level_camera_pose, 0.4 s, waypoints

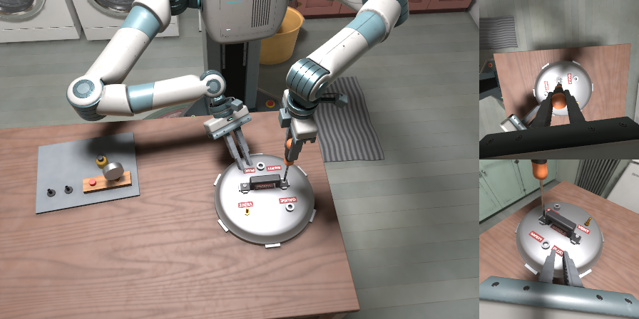R 42 1050 648, 37 76 -54, -82 0 -57, 18. L 156 879 586, 0 100 0, 18 -1 -98, 29. Base. Camera 1109, 2 85 53, 100 -3 0
R510762412537576446418500443018 L539720396500600500518499402029 B500500500

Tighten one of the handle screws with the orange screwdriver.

R510764412537577447418500443018 L539721397500600499526500403019
